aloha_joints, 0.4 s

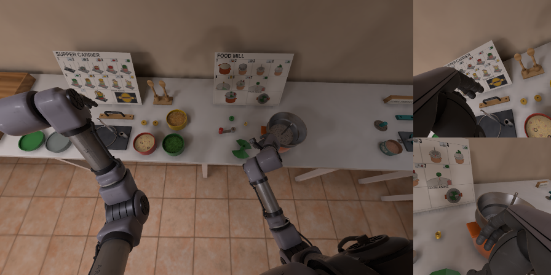R joints -15 2 113 -30 -68 85, 408 -361 149, 38 10 -92, 31 -95 3, 39, tips 15 20 124, 23 73 125, 5 74 125, -11 40 66, -27 38 59. L joints 42 -6 102 -7 -106 -1, 601 236 412, 0 0 -100, -100 0 0, 96, tips 15 12 123, 26 -105 124, 5 -106 125, -16 -106 122, -40 -102 103. Torso joints 731. Base. Camera 215 -20 880, 38 -14 -92, -35 -94 0
[0.728, -0.112, 1.777, -0.117, -1.858, -0.024, 1.00, 0.015, 0.012, 0.123, 0.026, -0.105, 0.124, 0.005, -0.106, 0.125, -0.016, -0.106, 0.122, -0.040, -0.102, 0.103, -0.256, 0.039, 1.969, -0.532, -1.182, 1.477, 0.40, 0.015, 0.020, 0.124, 0.023, 0.073, 0.125, 0.005, 0.074, 0.125, -0.011, 0.040, 0.066, -0.027, 0.038, 0.059, 0.731, 0.000, 0.000, 0.000]

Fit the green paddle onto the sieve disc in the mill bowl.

[0.728, -0.112, 1.777, -0.116, -1.858, -0.024, 1.00, 0.015, 0.012, 0.123, 0.026, -0.105, 0.124, 0.005, -0.106, 0.125, -0.016, -0.106, 0.122, -0.040, -0.102, 0.103, -0.249, -0.037, 1.840, -0.540, -1.017, 1.409, 0.40, 0.016, 0.020, 0.124, 0.023, 0.073, 0.125, 0.005, 0.074, 0.125, -0.011, 0.040, 0.066, -0.027, 0.038, 0.059, 0.731, 0.000, 0.000, 0.000]
